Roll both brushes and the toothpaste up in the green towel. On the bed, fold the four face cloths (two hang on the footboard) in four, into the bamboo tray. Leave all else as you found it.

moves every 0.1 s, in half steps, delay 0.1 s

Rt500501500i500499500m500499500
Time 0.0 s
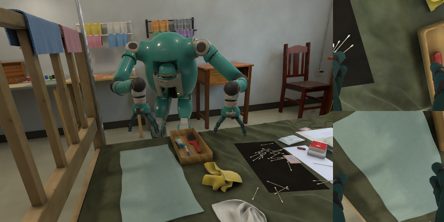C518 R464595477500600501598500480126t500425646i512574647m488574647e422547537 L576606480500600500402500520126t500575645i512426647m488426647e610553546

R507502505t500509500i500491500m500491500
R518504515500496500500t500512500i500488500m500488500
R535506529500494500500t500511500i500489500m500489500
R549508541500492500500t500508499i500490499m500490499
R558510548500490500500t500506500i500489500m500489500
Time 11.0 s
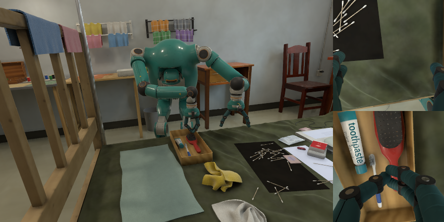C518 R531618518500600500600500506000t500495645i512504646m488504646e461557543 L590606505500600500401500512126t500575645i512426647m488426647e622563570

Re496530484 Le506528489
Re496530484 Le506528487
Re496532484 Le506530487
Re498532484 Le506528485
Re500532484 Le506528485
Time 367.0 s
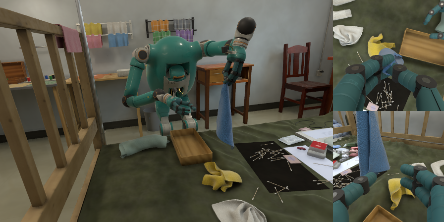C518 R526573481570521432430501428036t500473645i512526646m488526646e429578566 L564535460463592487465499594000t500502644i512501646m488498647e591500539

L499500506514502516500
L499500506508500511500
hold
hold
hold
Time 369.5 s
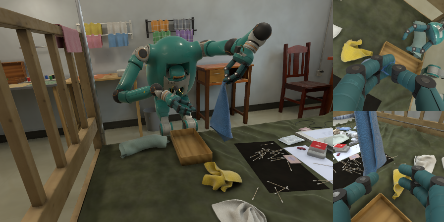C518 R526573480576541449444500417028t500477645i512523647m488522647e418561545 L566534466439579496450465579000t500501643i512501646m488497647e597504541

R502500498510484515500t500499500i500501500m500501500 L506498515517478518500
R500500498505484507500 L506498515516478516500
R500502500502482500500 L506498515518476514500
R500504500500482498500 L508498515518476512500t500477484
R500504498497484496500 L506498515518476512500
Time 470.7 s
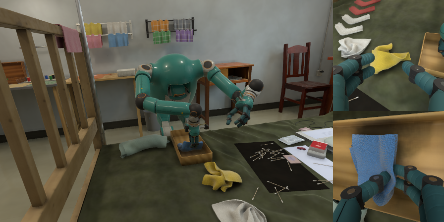C518 R528630494495595530518530406001t500495646i512513647m488513647e464566508 L574586464439562451456525586042t500530646i512471647m488471646e615582560

R504516483
R503512490498500500500
R501506494
hold
hold
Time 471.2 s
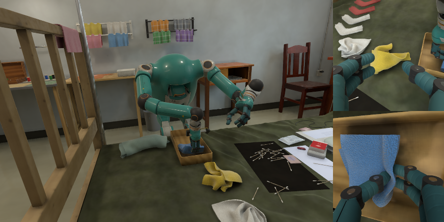C518 R529633491495596528518528406001t500495646i512513647m488513647e466566508 L574586465439562451456525586042t500530646i512471647m488471646e615582560

hold
R500500500498500498500t500510495i500492497m500492497
R500500498496500499500t500498497i500499498m500500498
R500500498494500499500t500485499i500508499m500508499
R502500498490500497500t500481500i500511500m500511500
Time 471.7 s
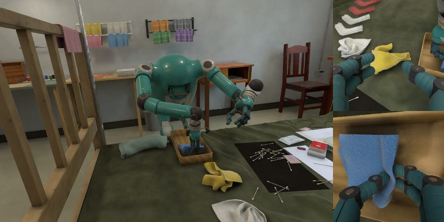C518 R529633490495597525518525405007t500490645i512514646m488515646e465566508 L574586464439562451456525586042t500530646i512471647m488471646e615582560

R501500496490500497500t500482500i500511500m500511500e489492496
R499500496492500499500t500491500i500506500m500506500
R499498496494500499500i500502500m500502500
R500500500496500499500
Rt500501500
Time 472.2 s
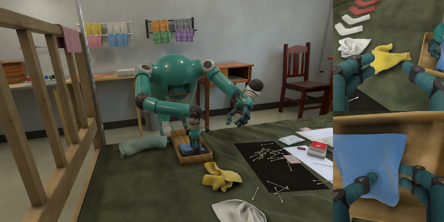C518 R529633490497598518518518403033t500474645i512524646m488524646e462565507 L574586464439562451456525586042t500530646i512471647m488471646e615582560

hold
hold
R503490492496500501500
R504478483492500499500
R505462479486500498500
R505452477481500497500
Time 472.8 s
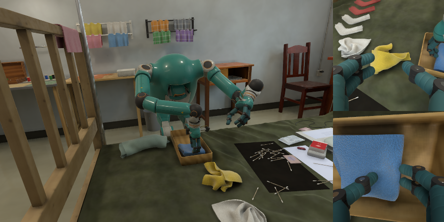C518 R529630487497599513518514403032t500475645i512524646m488524646e462563507 L574586465439562451456525586042t500530646i512471647m488471646e615582560

R503446477481500495500
R499444482485500492500
R493448483488502490500
R486452484494502485500
R480454485497500480500
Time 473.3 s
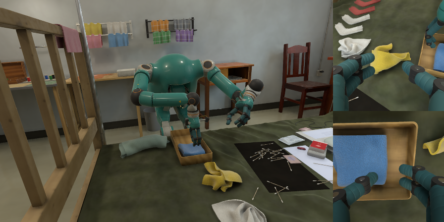C518 R529616482505600499518498402032t500475645i512524646m488524646e454557505 L574585465439562451456525586042t500530646i512471647m488471646e615582560

R472456486497500480500
R464458487497502480500e432482506
R460458488497502480500
R452460489495502481500
R446464490497502480500
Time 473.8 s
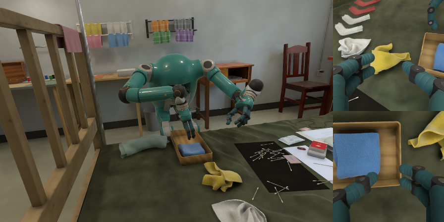C518 R521604478523597496516492402032t500475645i512524646m488524646e435553507 L574585465439562451456525586042t500530646i512471647m488471646e615582560

R438466491497502482500
R434470493497500482500
R433474498497500482500
R437478497498502484500
R449484497498502488500
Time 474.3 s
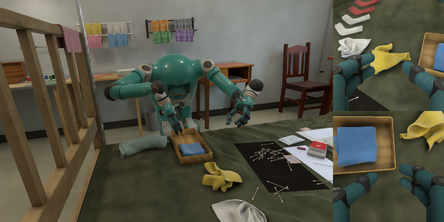C518 R506596476538592492513487402032t500475645i512524646m488524646e417550514 L574586465439562451456525586042t500530646i512471647m488471646e615582560

R465490499499500492500
R482496501
hold
R500502500500500500500
hold
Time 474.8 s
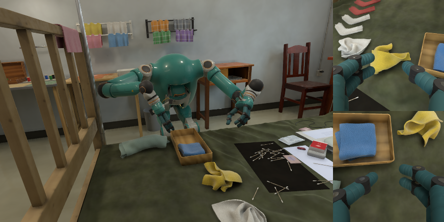C518 R498594476544589491511485402032t500475645i512524646m488524646e409548519 L574586465439562451456525586042t500530646i512471647m488471646e615582560

R502500498t500496500i500504500m500504500
R506502489502506498500e505498495
R515508480501512496500m500503500
R527514466503520495500
R536518454505526493500
R539522452507530491500
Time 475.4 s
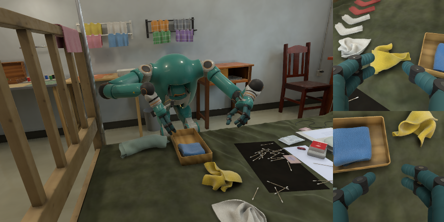C518 R502596470546588488500487401039t500471645i512528646m488528647e414551516 L574585465439562451456525586042t500530646i512471647m488471646e615582560

R540526454507530491500
R540528454505530491500
R540528454505530491500
R542530455504530489500
R542532457504530489500
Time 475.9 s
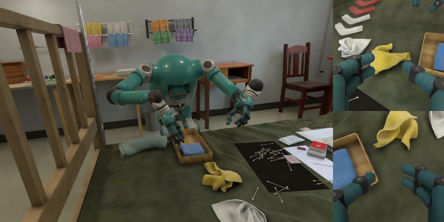C518 R513603457548585480471494404040t500471645i512528646m488528647e426558511 L574585465439562451456525586042t500530646i512471647m488471646e615582560

R541536460507530491500
R541538460507528491500e549520489
R541540460506528489500e551520490
R541542460506528489500e555522492
R539542466507526491500
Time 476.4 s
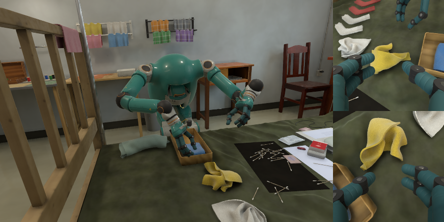C518 R525613445550582473447504416040t500471645i512528646m488528647e440565509 L574585464439562451456525586042t500530646i512471647m488471646e615582560

R534540471507524493500
R527530478505520493500
R518520485501512496500
R509510493500506498500
hold
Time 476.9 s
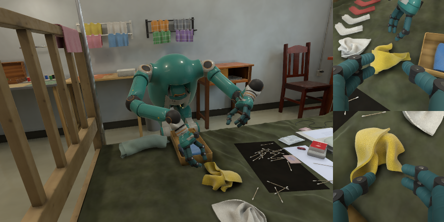C518 R532621439549581469434511426040t500471645i512528646m488528647e449568509 L574586464439562451456525586042t500530646i512471647m488471646e615582560

hold
hold
R503506495t500502500i500499500m500499500
R507514491t500507498i500495499m500495499
R512524486t500502500i500498500m500498500
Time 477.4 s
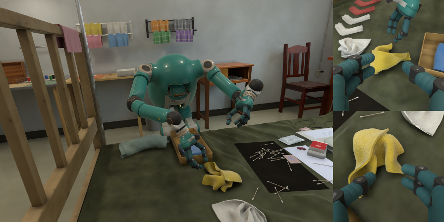C518 R533623438549581468433511426036t500473645i512527646m488527646e452569509 L574586465439562451456525586042t500530646i512471647m488471646e615582560

R516532484t500499500
R518536483t500497501i500501501m500501501
R518536483m500501500
R516534487
R517530489500500500500
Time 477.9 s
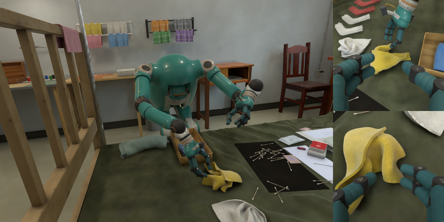C518 R537632434549581468433511426036t500473645i512526647m488526647e463571510 L574586464439562451456525586042t500530646i512471647m488471646e615582560

R513522492
R509516495
hold
hold
R500500500
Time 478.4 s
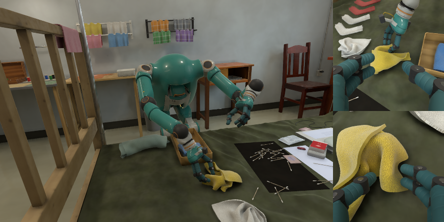C518 R539636433549581468433511426037t500472645i512526647m488526646e469571511 L574585464439562451456525586042t500530646i512471647m488471646e615582560

hold
Rt500504500i500495500m500496500
R500502500t500505500
Ri500495500m500495500
R500502500t500505500i500495500m500496500
R500504500t500505500i500495500m500496500
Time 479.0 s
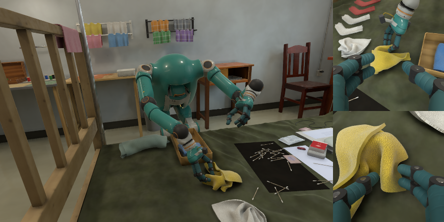C518 R539636432549581468433511426026t500478645i512521647m488521646e469571511 L574586465439562451456525586042t500530646i512471647m488471646e615582560

Ri500495500m500496500
Rt500504500i500494500m500496500
Rt500504500i500494500m500496500
Rt500504500i500494500m500496500
Rt500504500i500494500m500496500
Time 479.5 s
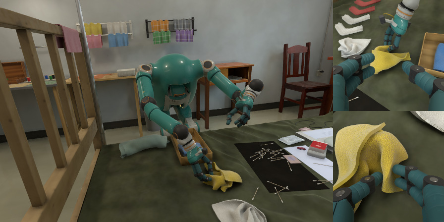C518 R539637433549581468433511426013t500484645i512513647m488516646e470571511 L574586465439562451456525586042t500530646i512471647m488471646e615582560

Rt500504500i500494500m500495500
Rt500504500i500494499m500495500
Rt500505500i500494499m500495500
Rt500505500i500494499m500495500
Rt500506500m500494500
Rt500501499i500493499m500493499
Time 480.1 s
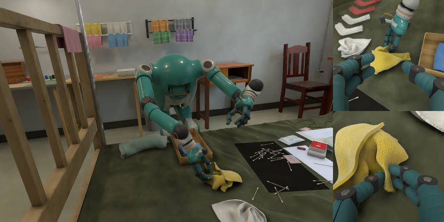C518 R539637433549581468433511426004t500488647i512508648m488511648e470571511 L574586465439562451456525586042t500530646i512471647m488471646e615582560

Ri500495499m500492499
Ri500497498m500491498
Rm500492499
Rt500506498i500494498m500496498
Rt500511496i500490496m500494496
Rt500514494i500487495m500491495
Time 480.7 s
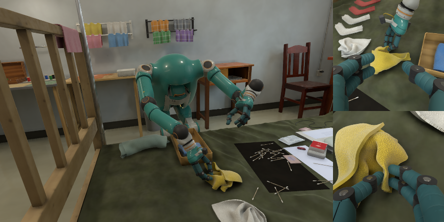C518 R539637432549581468433511426003t500486647i512506648m488506648e470571511 L574586465439562451456525586042t500530646i512471647m488471646e615582560

R498492500502500498500t500515494
R494480501t500514494
R486464502503500495500
R481452505505500493500
R479446505505500491500
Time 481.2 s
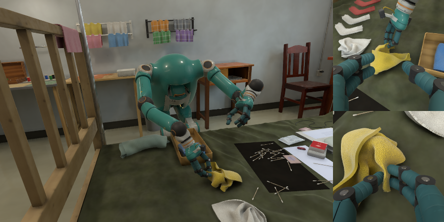C518 R537629433552580470433515427002t500486646i512506648m488506647e463570510 L574586464439562451456525586042t500530646i512471647m488471646e615582560

R479444505505500491500e450484493
R479444505507500491500e454482493
R479446505507500491500e459484496
R479448507507500491500
R479446507507500491500
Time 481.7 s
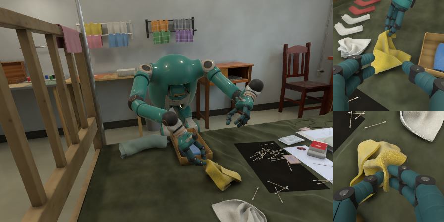C518 R531615435558577474435525428002t500486646i512505648m488506647e451566508 L574585464439562451456525586042t500530646i512471647m488471646e615582560

R477448509509500493500
R477448509511498494500
R477448511511498494500
R476446514509498495500
R476448516509498495500
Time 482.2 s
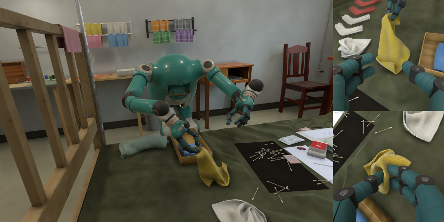C518 R525600438563576481437535430002t500486646i512505648m488506647e443562508 L574586464439562451456525586042t500530646i512471647m488471646e615582560

R476450514511500492500
R476450516511500492500
R476450518509498495500
R478452517509498495500
R480458517509498495500e478480501
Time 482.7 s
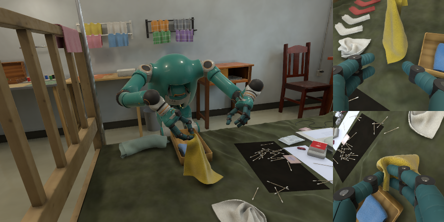C518 R519587443567573488440544434002t500486646i512505648m488506647e436558508 L574585465439562451456525586042t500530646i512471647m488471646e615582560

R484468513507498495500
R489478508506500497500
R495488505
hold
hold
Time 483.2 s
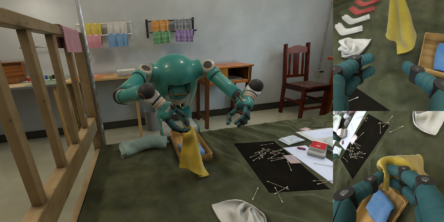C518 R516581445569572491441548435002t500486646i512505648m488506647e433555508 L574586465439562451456525586042t500530646i512471647m488471646e615582560

hold
hold
hold
hold
hold
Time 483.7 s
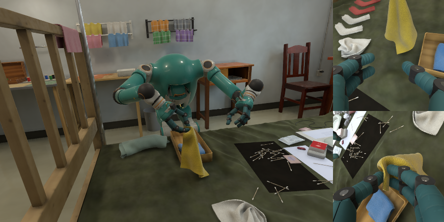C518 R516581445569572491441548435002t500486646i512505648m488506647e433555508 L574586465439562451456525586042t500530646i512471647m488471646e615582560

hold
hold
hold
hold
hold
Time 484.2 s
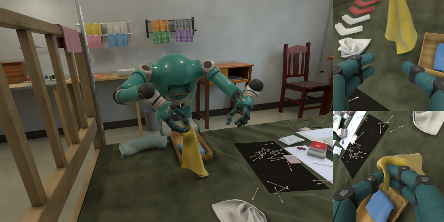C518 R516581445569572491441548435002t500486646i512505648m488506647e433555508 L574586464439562451456525586042t500530646i512471647m488471646e615582560

hold
R494490503496494503500 L496498503500500502500t500494500i500505500m500505500
R489478506491490507500 L493498505501500504500
R483462509486484512500 L489498510501500506500i500505500m500505500
R479454511484478516500 L488496512499502508500t500496499
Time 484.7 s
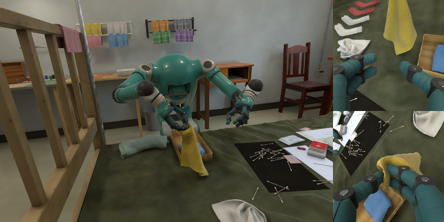C518 R514577446566575492444541428002t500486646i512505648m488506647e432552508 L573585466438561451455523586032t500525646i512475647m488476646e615583561

R479448511483476519500 L486494512499502508500t500491497i500507498m500506498
R477452511481476521500 L484494513501502508500t500501500i500501500m500501500
R477456511481476521500 L486496512501502508500t500503501
R479458511481476519500 L486496512499502510500m500498501
R483464511481476519500 L485496510499502510500
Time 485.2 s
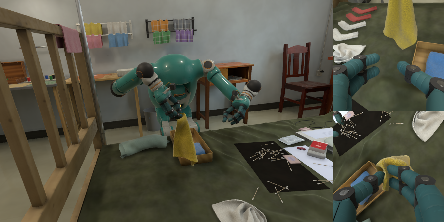C518 R508565449553584491457518412002t500487646i512505648m488506647e431543506 L569584469432555452455520587029t500524645i512478646m488478646e614586563

R485468510483474519500 L487496510501502508500
R485474508482472517500 L489496510501500508500
R485478508484472514500 L489496510501500508500
R485482508484472514500 L487496510501502506500
R487482508484470514500 L489496510499502506500
